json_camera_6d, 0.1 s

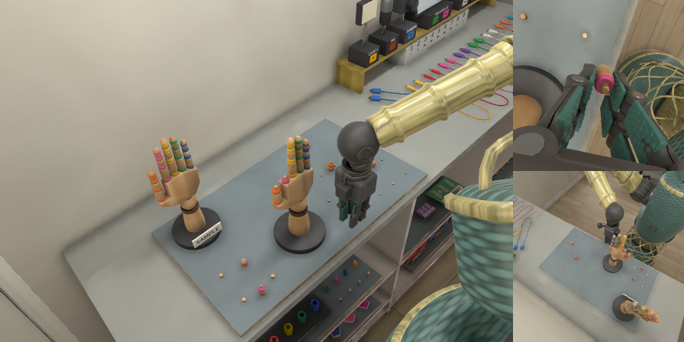R 235 105 1012, 11 71 69, 64 48 -60, 18. Camera 892, -11 -72 -69
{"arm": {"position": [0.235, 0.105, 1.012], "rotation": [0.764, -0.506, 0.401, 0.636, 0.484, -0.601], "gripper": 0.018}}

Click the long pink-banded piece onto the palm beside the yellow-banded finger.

{"arm": {"position": [0.203, 0.093, 0.967], "rotation": [0.765, -0.504, 0.402, 0.635, 0.481, -0.604], "gripper": 0.000}}
